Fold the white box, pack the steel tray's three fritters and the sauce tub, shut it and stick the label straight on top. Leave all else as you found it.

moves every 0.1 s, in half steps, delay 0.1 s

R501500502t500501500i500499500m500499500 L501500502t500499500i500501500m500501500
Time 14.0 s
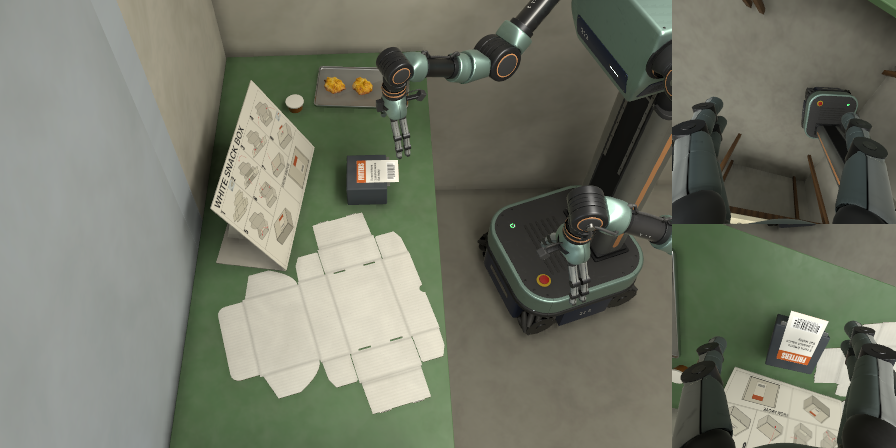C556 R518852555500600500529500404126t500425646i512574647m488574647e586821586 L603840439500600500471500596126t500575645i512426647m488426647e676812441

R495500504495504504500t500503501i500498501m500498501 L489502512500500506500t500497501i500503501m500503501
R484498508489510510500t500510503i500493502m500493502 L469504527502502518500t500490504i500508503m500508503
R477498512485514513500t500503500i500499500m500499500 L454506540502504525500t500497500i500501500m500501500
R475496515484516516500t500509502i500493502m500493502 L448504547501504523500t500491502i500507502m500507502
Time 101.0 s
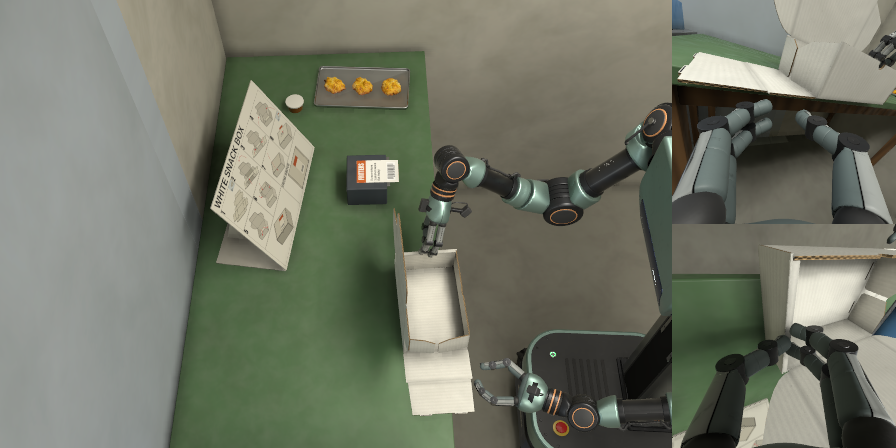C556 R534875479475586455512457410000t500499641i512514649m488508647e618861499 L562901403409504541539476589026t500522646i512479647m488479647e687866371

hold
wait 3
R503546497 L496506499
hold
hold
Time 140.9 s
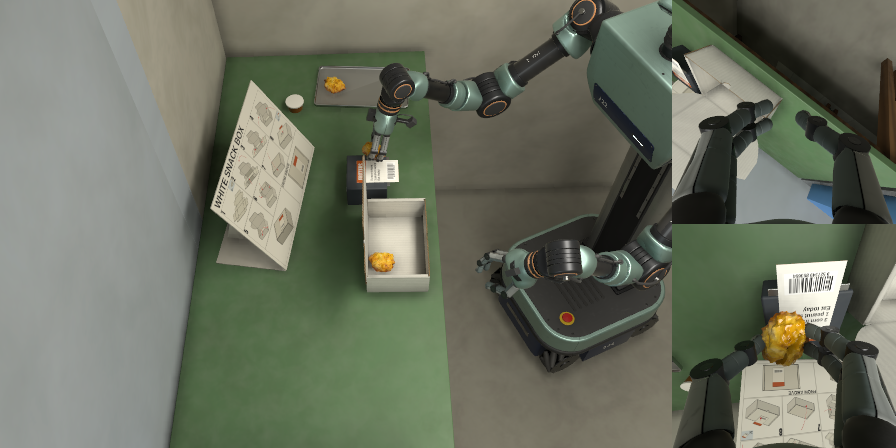C556 R505865552475596491498491400039t500472645i512528647m488528647e584849581 L567864450447579529527549417025t500522645i512480647m488480647e658866455

R520500394501502496500
R516502389503502495500
R509504394506502494500t500503500
R504508398506500492500
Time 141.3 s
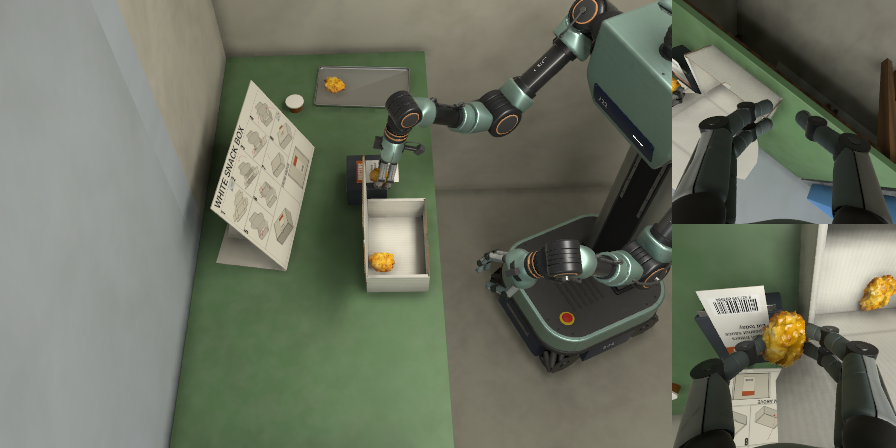C556 R509865529477597492497491400038t500473645i512528647m488527646e587846561 L567864450447579529527549417025t500522645i512480647m488480647e658866455

R500514405506500492500t500503500
R498522417506502494500i500497499
R500526430505502496500t500504499
R499530441504500499500
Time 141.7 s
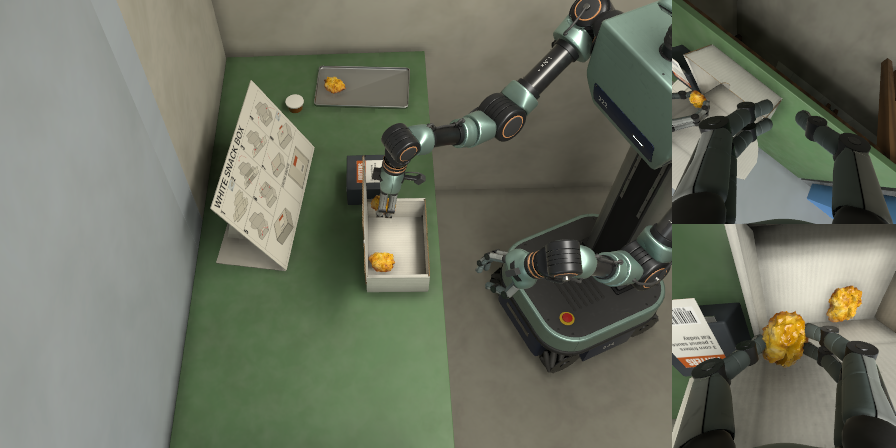C556 R509869507483599499495498400037t500473645i512528646m488527646e585834547 L567864450447579529527549417025t500522645i512480647m488480647e658866455

R499534454502500499500m500497500
R499548471502500499500
R497562492
R498570501
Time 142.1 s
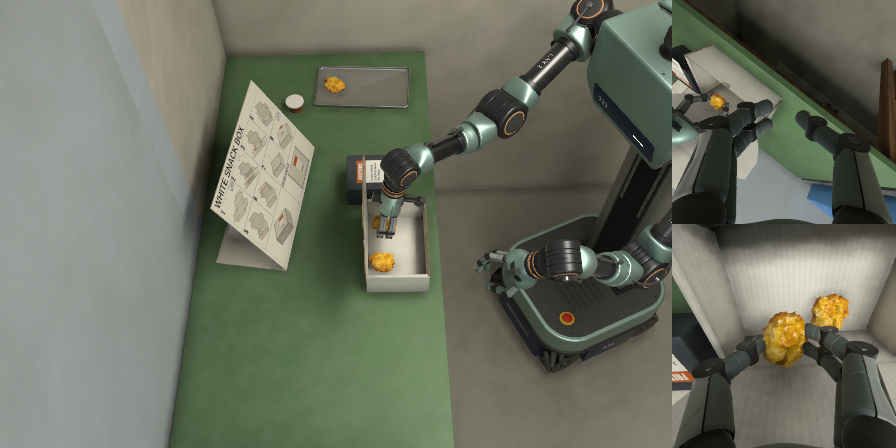C556 R509878499484599501495501400036t500474645i512527646m488527647e584826542 L567864450447579529527549417025t500522645i512480647m488480647e658866455

R499566503i500497500
R499548503
R501532502
R503516501t500499500i500501500m500501500
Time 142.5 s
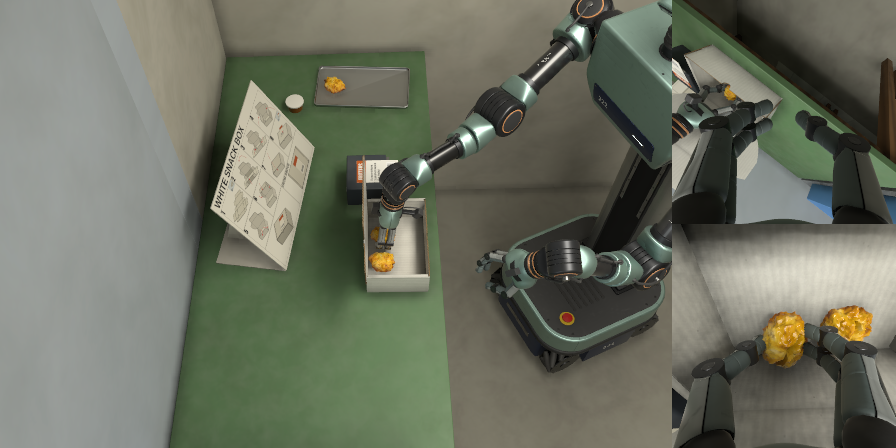C556 R508890499484599501495500400036t500474645i512527646m488526647e583825543 L567864450447579529527549417025t500522645i512480647m488480647e658866455

R503500501t500492500i500507500m500507500
R503470501t500488500i500511500m500511500
R505440503t500490500i500510500m500510500
R506426506
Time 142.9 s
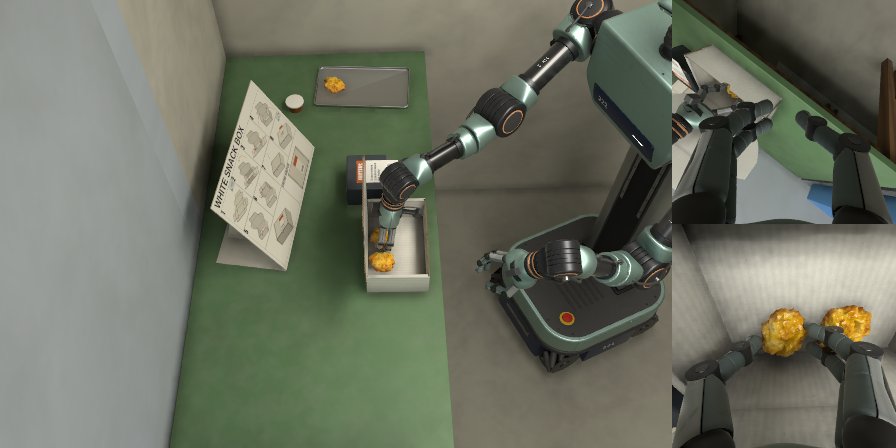C556 R508887499484599501495500400053t500464645i512534647m488534647e583825543 L567864450447579529527549417025t500522645i512480647m488480647e658866455

R505430515501498502500i500503500m500503500
R502440533503498501500
R501452552503498501500
R499464572503498503500
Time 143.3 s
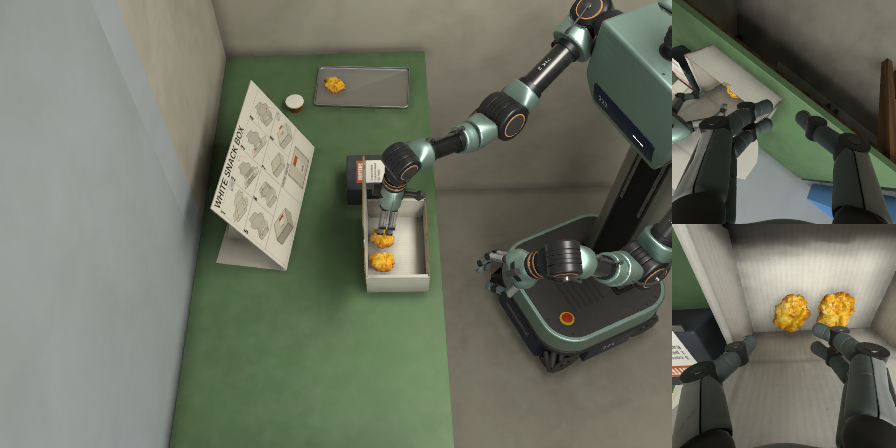C556 R509872503483599501496501400061t500461645i512538647m488538647e585829544 L567864450447579529527549417025t500522645i512480647m488480647e658866455

R499476587t500498500i500501500m500502500
R499488599501498504500
R498498608499498504500t500499500m500501500
R498504614497498505500i500501500
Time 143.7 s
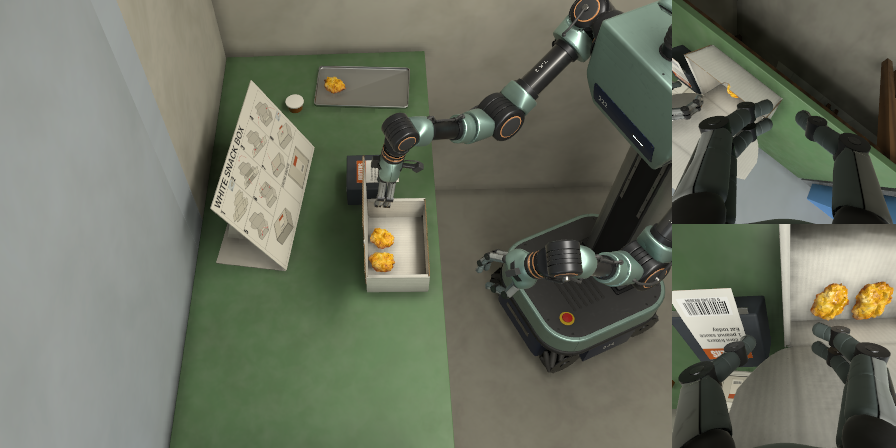C556 R508868519481598502497501400063t500459645i512539647m488539647e586839552 L567864450447579529527549417025t500522645i512480647m488480647e658866454

R495506613497500505500
R491506613499502504500
R483504609501504504500t500498500i500502500m500502500
R476502607501504502500
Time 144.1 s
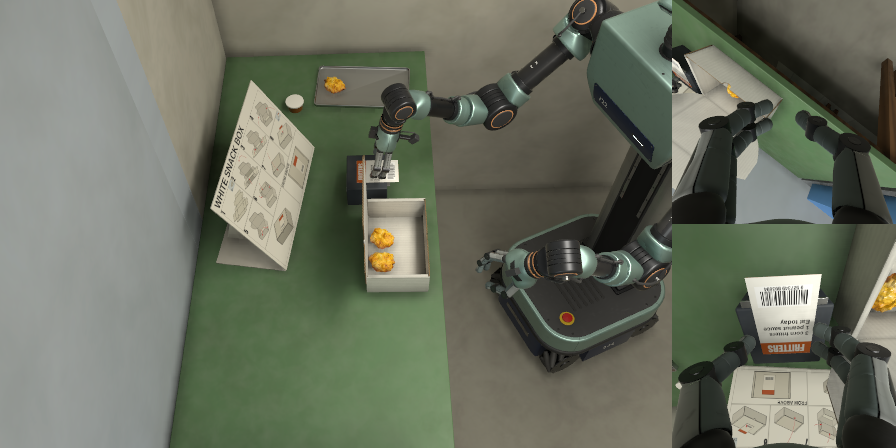C556 R507869543477597500498500400063t500459645i512539647m488540647e586848569 L567864450447579529527549417025t500522645i512480647m488480647e658866454

R473502608500506500500
R470504607502508499500
R468506607502510499500
R469506605502510499500
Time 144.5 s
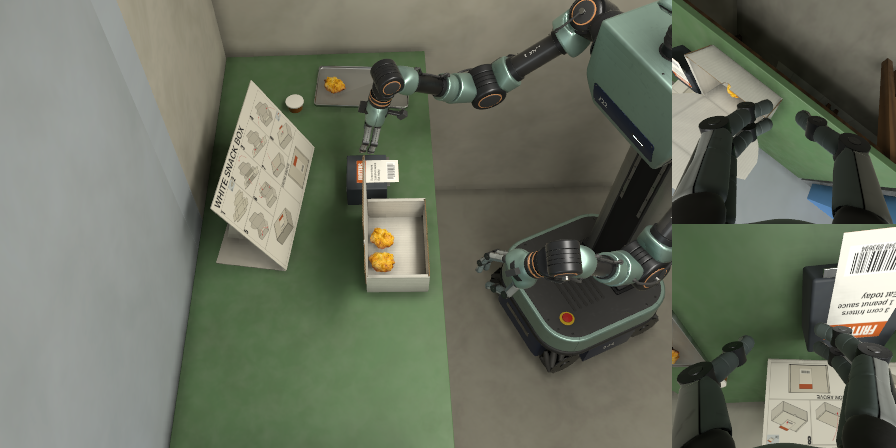C556 R500870569477597502492501400066t500458645i512541647m488541647e582848587 L567864450447579529527549417025t500522645i512480647m488480647e658866454

R469508605502510499500
R469508605502508499500
R470510607503508501500t500496500i500504500m500504500
R474510606501510502500
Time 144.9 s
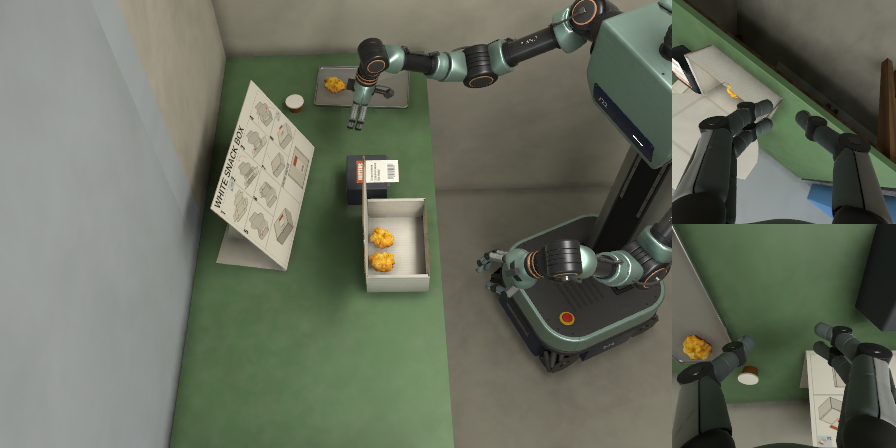C556 R493871592478597505486502401067t500457645i512541647m488541647e580842601 L567864450447579529527549417025t500522645i512480647m488480647e658866454

R474510606501510502500
R475508607501510504500
R476510607500510506500
R478510606500510506500
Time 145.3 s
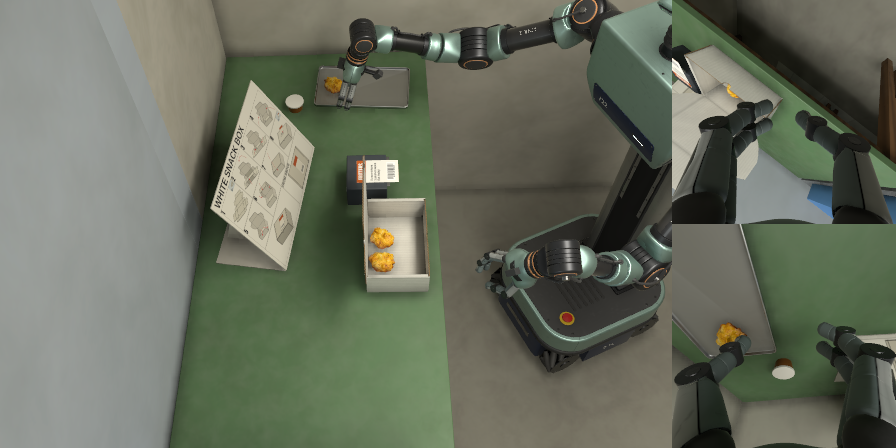C556 R487873615477597507478502402074t500454645i512545647m488545647e578836612 L567864450447579529527549417025t500522645i512480647m488480647e658866454

R478510606500510506500
R483508596500510506500
R488506584500508506500
R494504551502504506500
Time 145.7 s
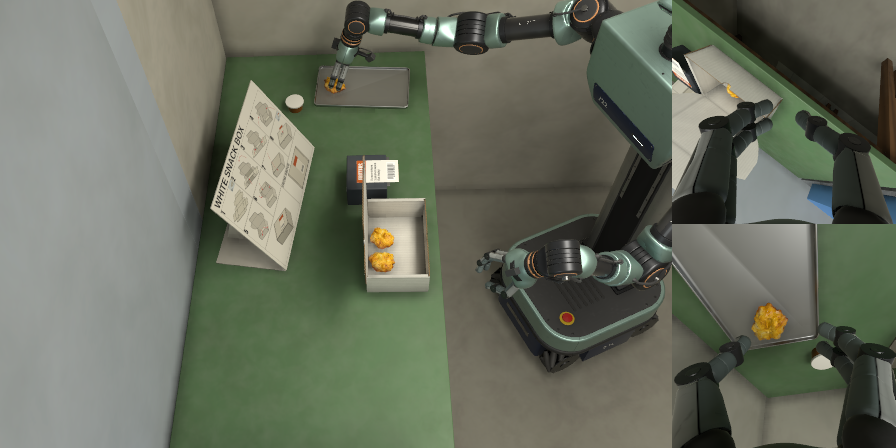C556 R482875636473596508471500404074t500454645i512545647m488545647e576828618 L567864450447579529527549417025t500522645i512480647m488480647e658866454

hold
hold
hold
hold
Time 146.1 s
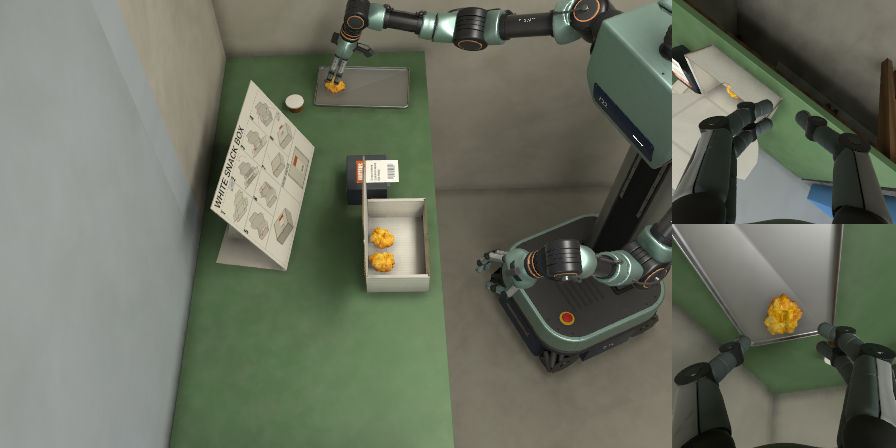C556 R481876641471595509471500404074t500454645i512545647m488545647e576826620 L567864450447579529527549417025t500522645i512480647m488480647e658866455

R497524503t500503500i500497500m500497500
R494546506t500504500
R492552507t500503500i500498500
R492548507t500503500i500497500m500498500
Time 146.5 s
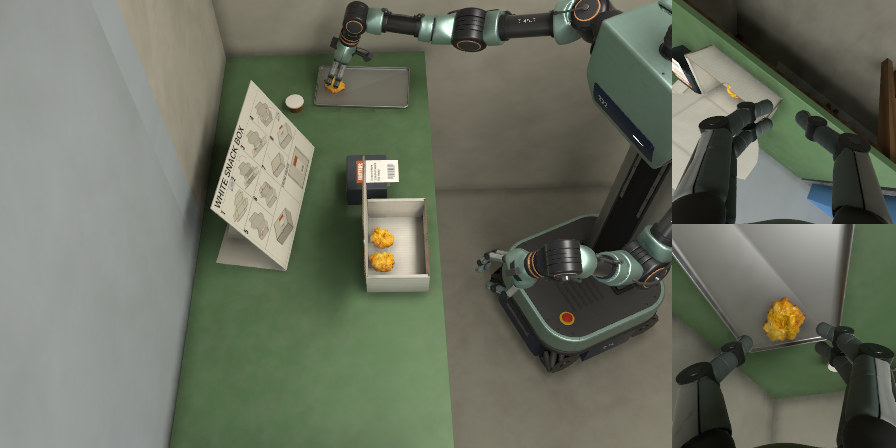C556 R481880641472595509471500404070t500456645i512543647m488543647e575825618 L567864450447579529527549417025t500522645i512480647m488480647e658866455

R493544504501502504500t500500501i500499500m500499500
R494540502503500508500t500499500
R496526501502500506500t500499500i500501500
hold
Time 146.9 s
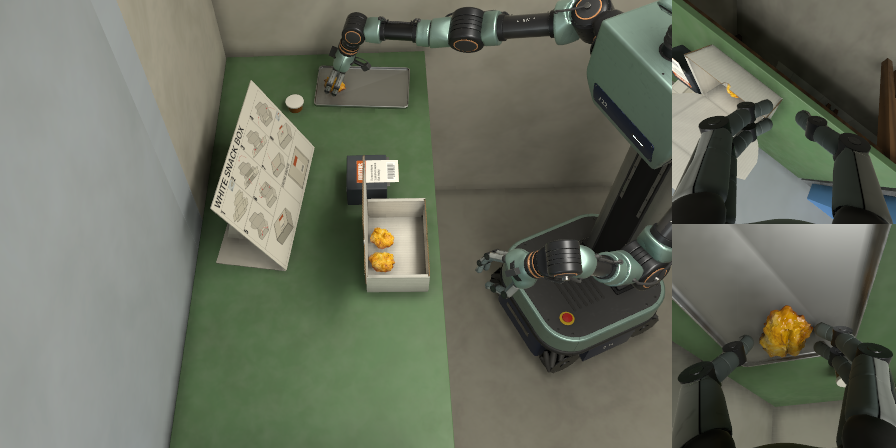C556 R478891642469595510470500404068t500457646i512541646m488542647e572822615 L567864450447579529527549417025t500522645i512480647m488480647e658866455

hold
Rt500504500i500496500m500496500
Rt500512500i500488501m500488500
R503504501t500512500m500488500
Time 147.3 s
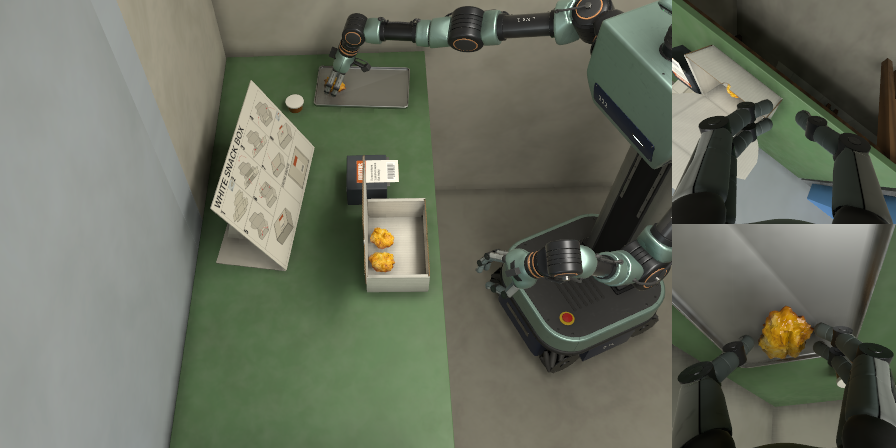C556 R478891642469594509470500405064t500459646i512540646m488540647e571821614 L567864450447579529527549417025t500522645i512480647m488480647e658866455

Rt500512500i500488500m500488500
Rt500511500i500488500m500489500
Rt500505500i500488500m500495500
Rt500506500i500494500m500495500
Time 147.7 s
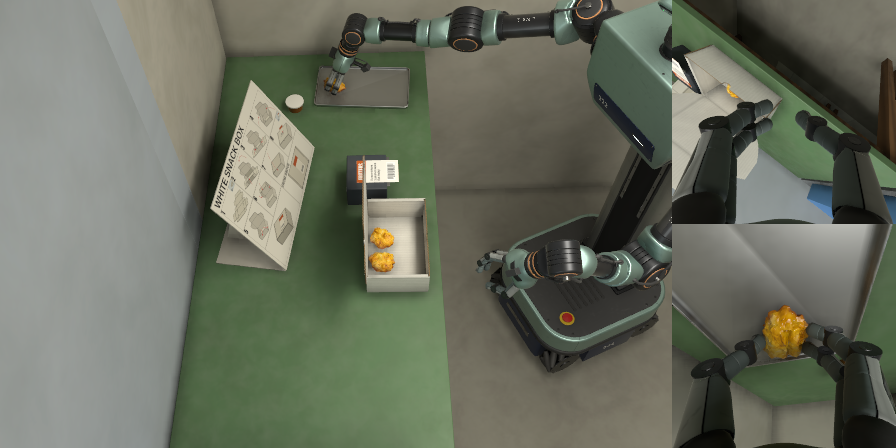C556 R478890642468594509470499405042t500471646i512532647m488527647e571821614 L567864450447579529527549417025t500522645i512480647m488480647e658866455

Ri500494499
Ri500493499
hold
Rt500503499i500494500
hold
Rt500506498i500497499m500496499
Rt500507498i500496499m500495499
hold
Rt500505499
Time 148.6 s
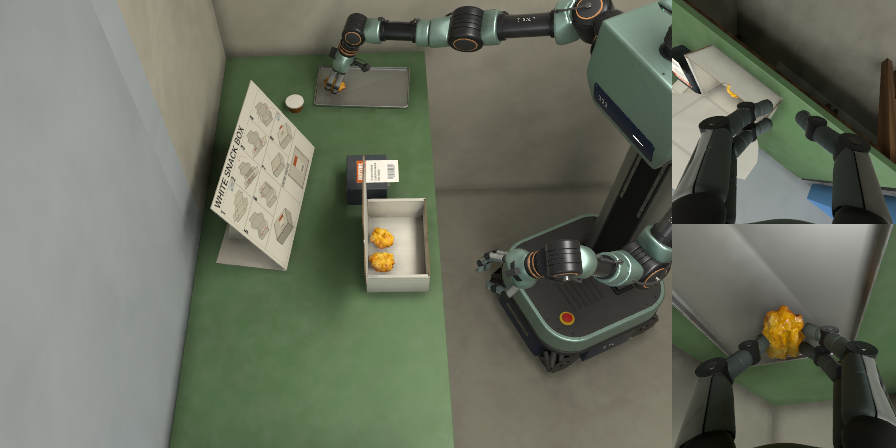C556 R478890642468594509470499405032t500476645i512528647m488523647e571821614 L567864450447579529527549417025t500522645i512480647m488480647e658866455

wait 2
R504502501
R504500501
hold
Rt500504499
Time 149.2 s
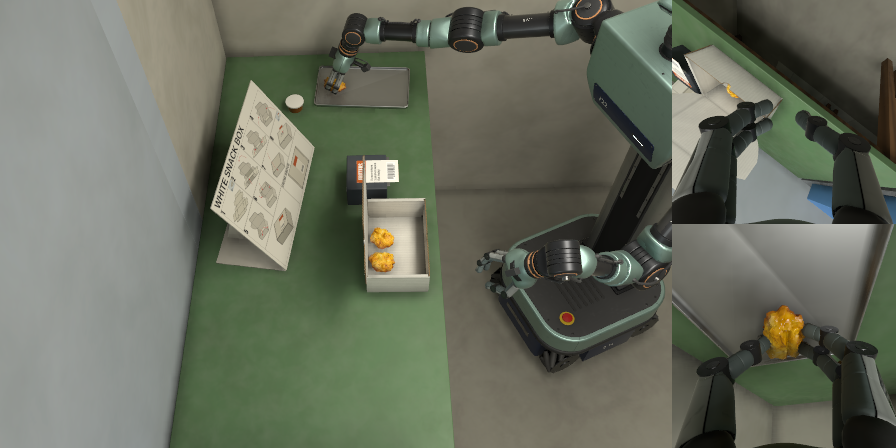C556 R478890642469594510470500405030t500477645i512527647m488522647e572821614 L567864450447579529527549417025t500522645i512480647m488480647e658866455

R503500501
Ri500496499
Rm500496499
Rm500497499
R502496499
R502482499
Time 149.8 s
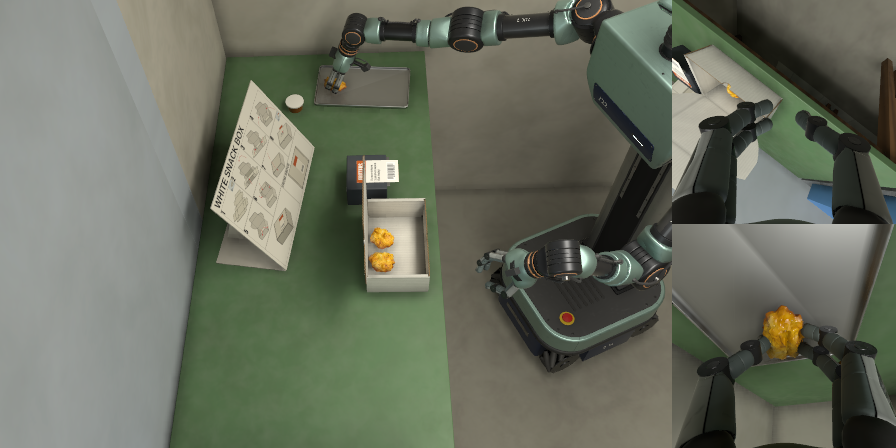C556 R478890643469594510470500405029t500478645i512526646m488522647e572821614 L567864450447579529527549417025t500522645i512480647m488480647e658866455

R503468497499500498500
R506462481499498496500
R508462461498496494500
R516468434497494492500
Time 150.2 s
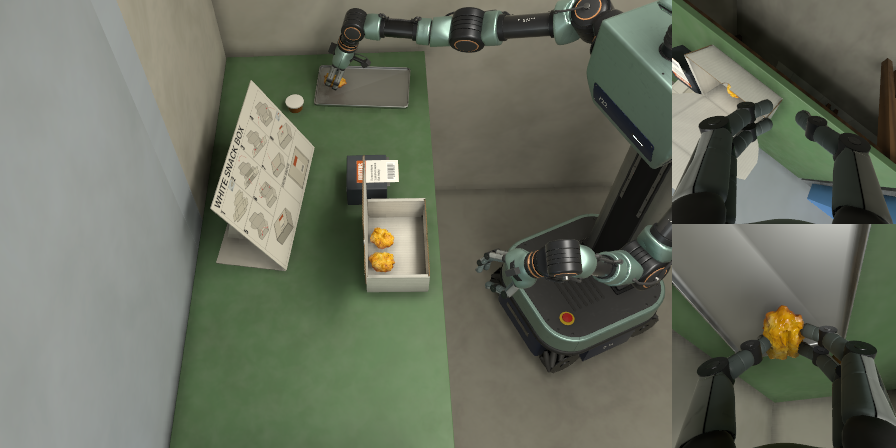C556 R479885641470595509471500404029t500478645i512526646m488522647e573823616 L567864451447579529527549417025t500522645i512480647m488480647e658866455

R522470413496490493500
R528476400496490493500
R530476393496490493500
R530478393496490493500
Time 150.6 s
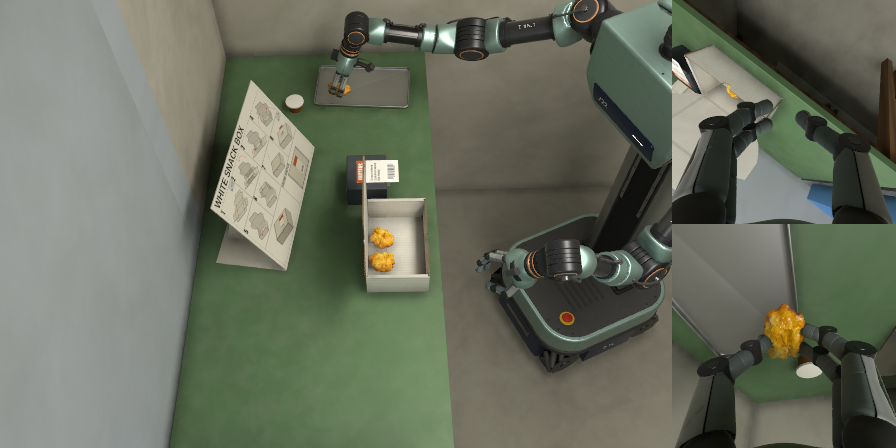C556 R483878624474596505476499403029t500478645i512526646m488522647e576831614 L567864450447579529527549417025t500522645i512480647m488480647e658866455

R532480393494490496500
R533482396495490497500
R534480394496490499500
R534478394496490499500
